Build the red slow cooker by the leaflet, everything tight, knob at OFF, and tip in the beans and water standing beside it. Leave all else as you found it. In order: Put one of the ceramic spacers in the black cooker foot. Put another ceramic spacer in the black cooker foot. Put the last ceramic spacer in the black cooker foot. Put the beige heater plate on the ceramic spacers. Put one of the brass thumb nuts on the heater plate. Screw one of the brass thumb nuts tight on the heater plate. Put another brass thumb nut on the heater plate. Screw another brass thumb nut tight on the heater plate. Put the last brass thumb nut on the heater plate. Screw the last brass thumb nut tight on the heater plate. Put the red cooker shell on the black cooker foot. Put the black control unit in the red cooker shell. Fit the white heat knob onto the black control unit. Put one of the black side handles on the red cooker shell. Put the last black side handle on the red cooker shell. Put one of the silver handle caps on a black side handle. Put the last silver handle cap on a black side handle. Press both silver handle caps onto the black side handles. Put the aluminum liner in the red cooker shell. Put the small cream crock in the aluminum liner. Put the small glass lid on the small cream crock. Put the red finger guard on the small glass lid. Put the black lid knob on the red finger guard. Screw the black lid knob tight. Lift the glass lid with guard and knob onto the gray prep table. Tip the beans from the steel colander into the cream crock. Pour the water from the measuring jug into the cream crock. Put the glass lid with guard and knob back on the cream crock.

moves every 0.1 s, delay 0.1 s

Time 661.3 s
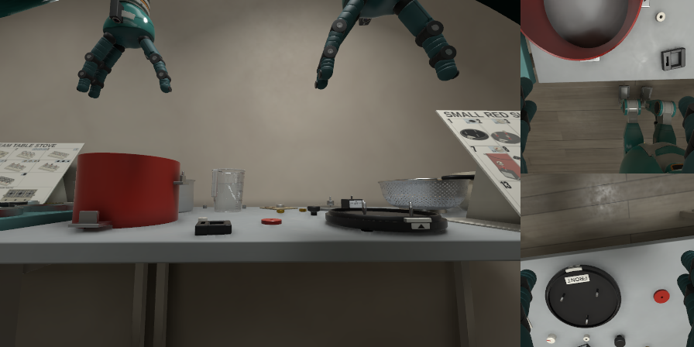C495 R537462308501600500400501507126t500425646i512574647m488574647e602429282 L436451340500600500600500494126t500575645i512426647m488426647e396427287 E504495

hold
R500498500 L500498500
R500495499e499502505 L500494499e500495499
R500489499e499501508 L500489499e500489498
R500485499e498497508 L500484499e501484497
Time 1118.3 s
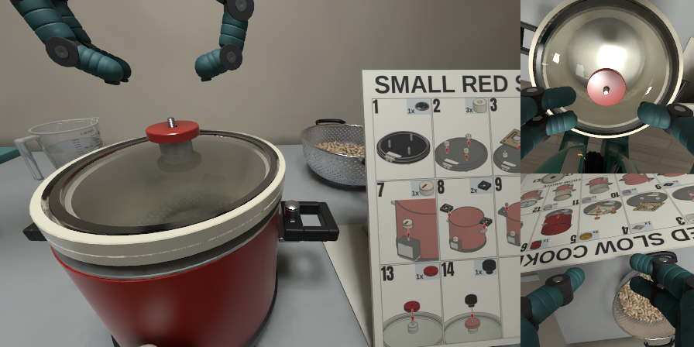C529 R585492315500600500400500504040t500471646i512528647m488528646e626447253 L479503294500600500596500528051t500534631i512467632m488467632e407443275 E496529

Lt500531513i500469513m500469513
Lt500530506i500474507m500475507
Lm500487502
Lt500510499i500491499m500491499
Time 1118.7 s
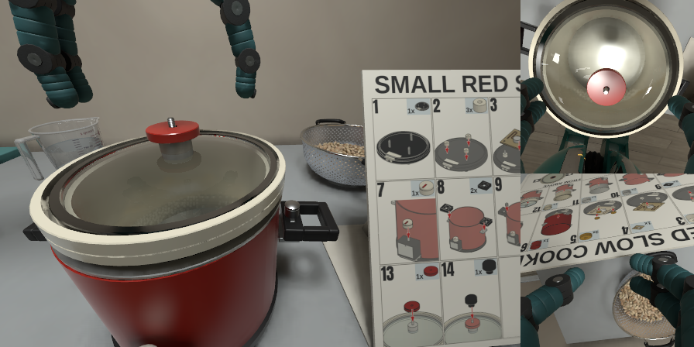C529 R585492315500600500400500504040t500471646i512528647m488528646e626447253 L479503294500600500596500528123t500572646i512431647m488431647e407443275 E496529

Li500495499m500495499
Lt500501500
L500495500
L500486501
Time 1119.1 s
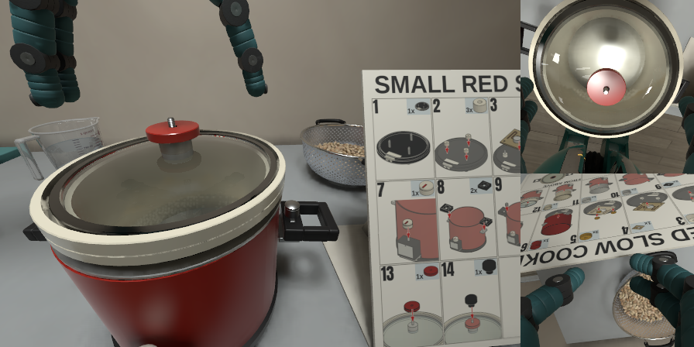C529 R585492315500600500400500504040t500471646i512528647m488528646e626447253 L479502294500600500596500528126t500575645i512426646m488427647e408443275 E496529

L497482507500498501500t500491500i500509500m500509500
L492484516500495501500t500488500i500513500m500512500
L487495528500492500500t500489500i500512500m500512500
L481510538500489500500t500492500i500511500m500511500
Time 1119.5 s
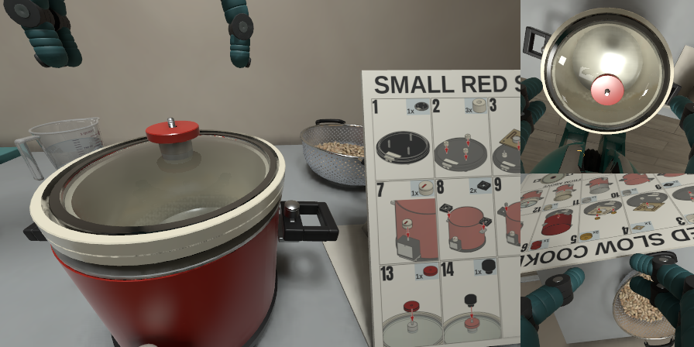C529 R585492315500600500400500504040t500471646i512528647m488528646e626447253 L477496299500600500595500532111t500565646i512437647m488437647e408440274 E496529

L478520544500487500500t500493500i500512500m500511500
L477523547501486500500t500494500i500512500m500511500
L478526545501486500500t500494500i500512500m500511500
L480531541501486500500t500493500i500512500m500511500
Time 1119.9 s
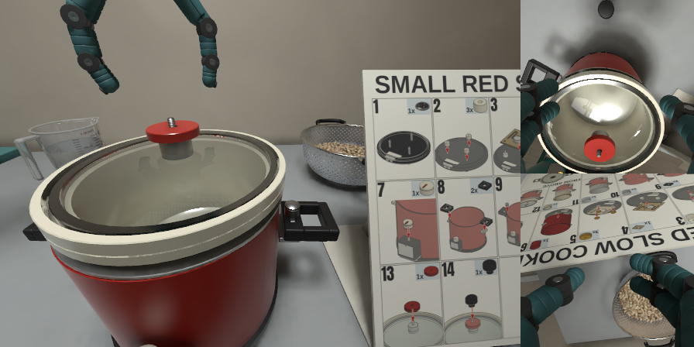C529 R585492315500600500400500504040t500471646i512528647m488528646e626447253 L466506320500600500585500552087t500556646i512452647m488451647e407448276 E496529

L484539534501486500500t500492500i500512500m500512500
L488549526501486500500t500491499i500510500m500512500e506522507
L491553519501486500500t500491499i500505500m500505500
L492554516501486500500t500491500i500504500m500505500
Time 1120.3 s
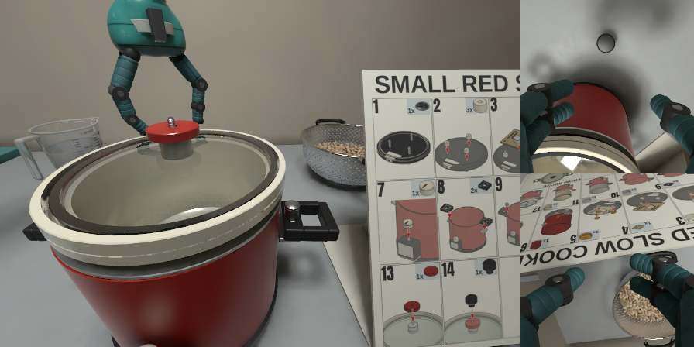C529 R585492315500600500400500504040t500471646i512528647m488528646e626447253 L461523331500600500574500567067t500547646i512463647m488463647e409455278 E496529

L493551515501487500500t500491500i500502500
L494546513500489500500t500499500i500502500
L495536510500492500500t500498500i500503500m500503500
L498525505501495500500i500501500m500501500
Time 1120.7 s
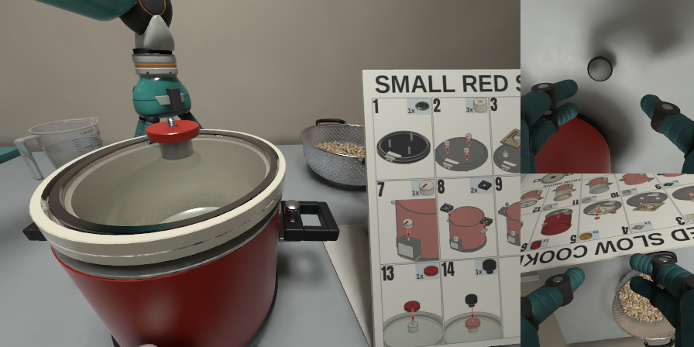C529 R585492315500600500400500504040t500471646i512528647m488528646e626447253 L458545337500600499561501580057t500540645i512466647m488466647e413469281 E496529

L499515502t500496500i500502500m500502500
L499507500i500499500m500499500
L500502500i500501500m500501500
Lt500498500i500499500m500499500
